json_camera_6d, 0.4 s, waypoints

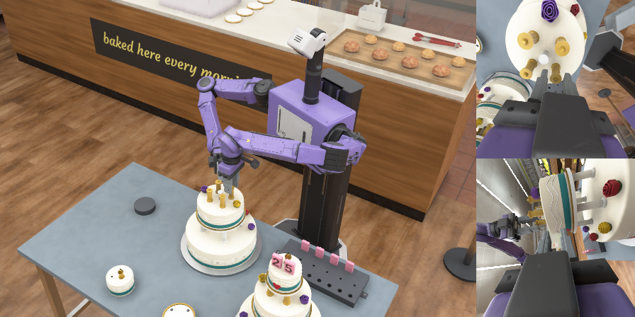R -64 71 1950, 11 61 -78, 0 79 62, 22. L -24 101 1786, -1 78 62, 54 -52 66, 32. Base. Camera 2202, 1 -79 -62
{"right": {"position": [-0.064, 0.071, 1.950], "rotation": [-0.994, 0.064, -0.088, -0.004, 0.787, 0.616], "gripper": 0.022}, "left": {"position": [-0.024, 0.101, 1.786], "rotation": [-0.839, -0.345, 0.420, 0.543, -0.517, 0.661], "gripper": 0.032}, "base": [0.000, 0.000, 0.000]}

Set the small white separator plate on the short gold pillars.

{"right": {"position": [-0.064, 0.070, 1.950], "rotation": [-0.994, 0.064, -0.088, -0.004, 0.787, 0.616], "gripper": 0.022}, "left": {"position": [-0.024, 0.072, 1.764], "rotation": [-0.840, -0.344, 0.420, 0.543, -0.518, 0.661], "gripper": 0.032}, "base": [0.000, 0.000, 0.000]}
